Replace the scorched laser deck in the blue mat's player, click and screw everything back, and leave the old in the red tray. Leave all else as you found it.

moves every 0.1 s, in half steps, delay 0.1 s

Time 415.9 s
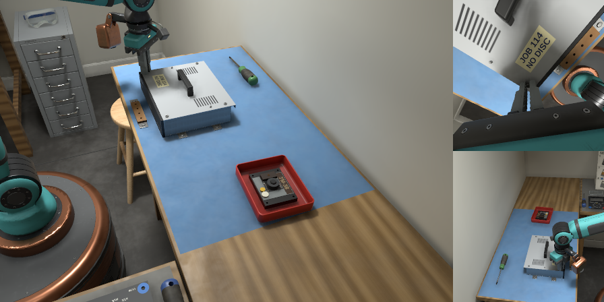C543 R439646493500600500457500410007

R497498500500638500500
R497498500502638499500
R497498500502636499500
R498498501502636499500
R498498501502636499500
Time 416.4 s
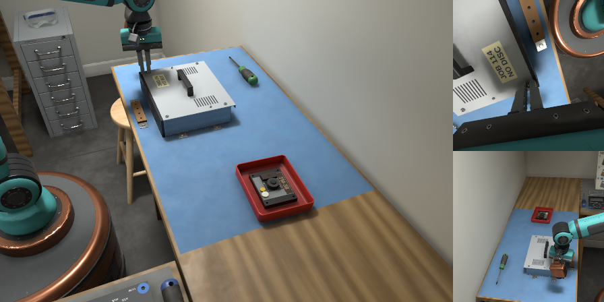C543 R439646493500600499401500488007

R498498501500638500500
R498498501500638500500
R497498500500638500500
R497498500502638499500
R497498500500638500500
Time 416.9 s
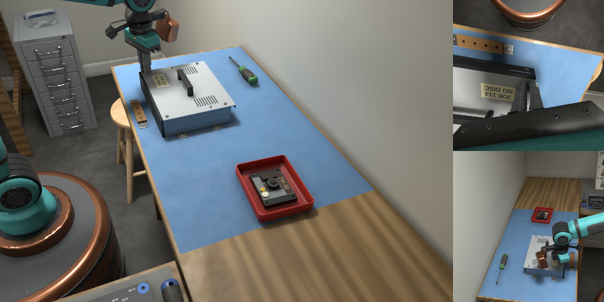C543 R439646493499600500436500577008

R497498500500638500500
R497498500500638500500
R497498500499624498500
R497498500499584498500
R500498500500542500500
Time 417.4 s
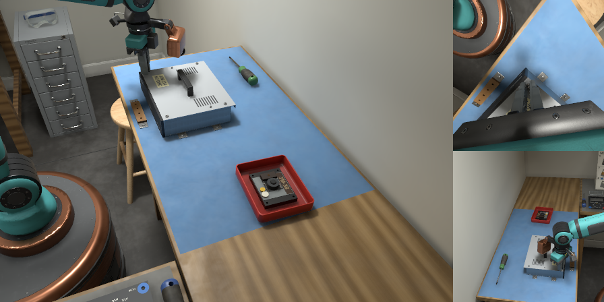C543 R439646493500600500521500598007

hold
hold
hold
R499498498500500500523
hold
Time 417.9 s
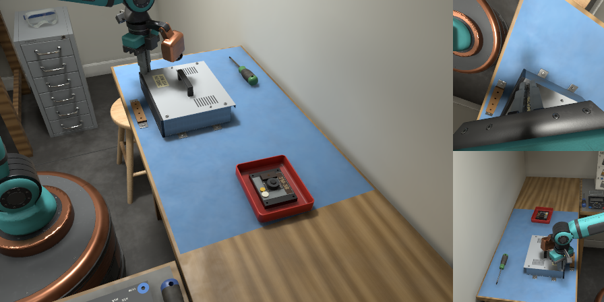C543 R439646493500600500547500588007

hold
hold
R499492498
R499476498
R499454498
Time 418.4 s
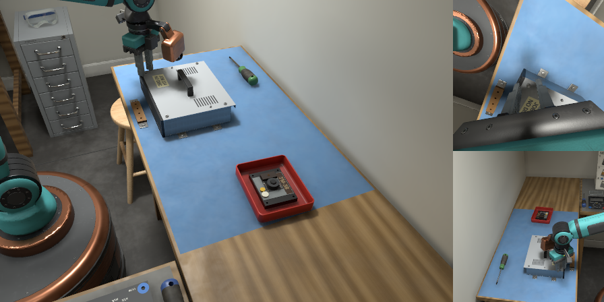C543 R439646493500600500547500588030

R496428495
R495408486
R493396466
R490392445
R486394429
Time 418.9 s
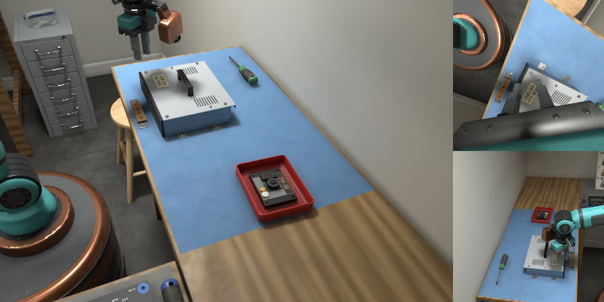C543 R439629490500600500547500588030

R484404423
R485422434
R489442451
R493468473
R496484488
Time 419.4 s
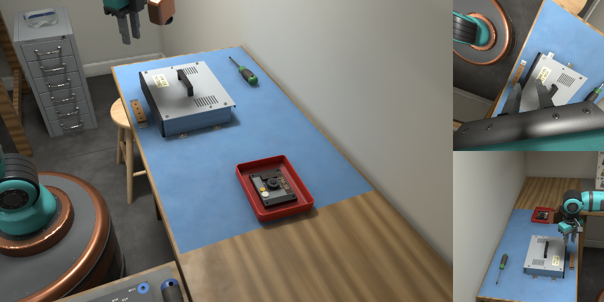C543 R436612477500600501547500588030

hold
hold
hold
hold
hold
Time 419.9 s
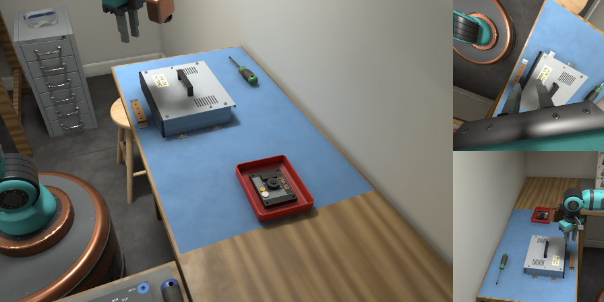C543 R436611476500600500547500588030

hold
hold
hold
hold
hold
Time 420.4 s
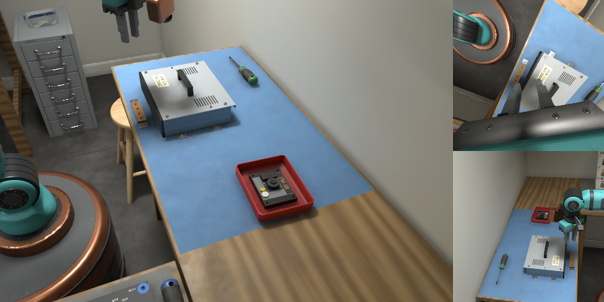C543 R436611476500600500547500588030

done
